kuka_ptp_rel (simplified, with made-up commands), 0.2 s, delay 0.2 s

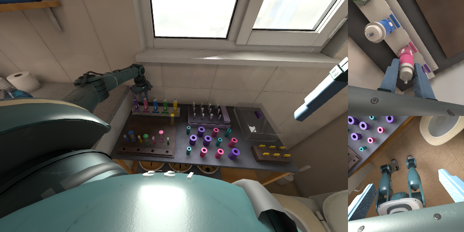R joints 133 39 -95 113 -51 98 -105, 327 -129 468, 0 0 -100, 0 -100 0, 110. L joints 66 52 -73 41 82 -78 -123, 523 545 103, 1 0 -100, -94 35 0, 25. Torso joints 445. Base. Head 32 47. Camera 97 42 605, 58 36 -73, 53 -85 0

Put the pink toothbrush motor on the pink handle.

R: PTP_REL {A1 0.04, A2 0.13, A3 0.02, A4 0.16, A5 0.01, A6 -0.02, A7 0.04}
L: PTP_REL {A1 0.73, A2 0.30, A3 -1.76, A4 0.43, A5 1.09, A6 0.30, A7 11.02}
L: GRIP(40.0)
